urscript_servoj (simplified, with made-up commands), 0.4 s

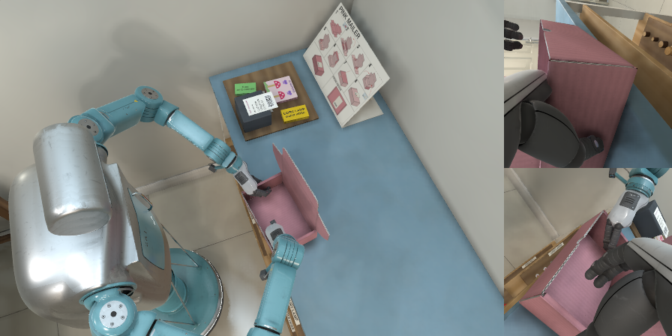R joints 74 42 -81 97 -92 59 130, 480 -134 128, 22 -12 -97, -9 99 -14, 81, tips 15 -1 124, 21 95 125, 4 95 125. L joints 47 42 -75 97 41 -22 -37, 508 105 29, 65 -3 -76, -4 100 -7, 3, tips 14 -40 122, 16 -58 123, 3 -58 124. Torso joints 391. Base. Camera 329 -441 1354, 11 43 -90, 94 -33 -4
right: servoj([1.2976, 0.7320, -1.4100, 1.6896, -1.6035, 1.0352, 2.2757])
right: rq_move(39)
right: set_thumb([0.015, -0.001, 0.124])
right: set_index([0.021, 0.095, 0.125])
right: set_middle([0.004, 0.095, 0.125])
left: servoj([0.8176, 0.7290, -1.3035, 1.6958, 0.7139, -0.3885, -0.6403])
left: rq_move(247)
left: set_thumb([0.014, -0.040, 0.122])
left: set_index([0.016, -0.058, 0.123])
left: set_middle([0.003, -0.058, 0.124])
set_torso([0.391])
set_base([0.000, 0.000, 0.0000])

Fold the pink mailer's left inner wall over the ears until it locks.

right: servoj([1.2978, 0.7299, -1.4094, 1.6845, -1.5994, 1.0375, 2.2720])
right: set_middle([0.004, 0.094, 0.125])
left: servoj([1.0096, 0.6352, -1.4440, 1.4591, 1.0268, -0.2961, -0.8416])
left: rq_move(255)
left: set_thumb([0.017, -0.063, 0.112])
left: set_index([0.020, -0.043, 0.117])
left: set_middle([0.004, -0.051, 0.121])
set_base([0.000, 0.000, -0.0001])
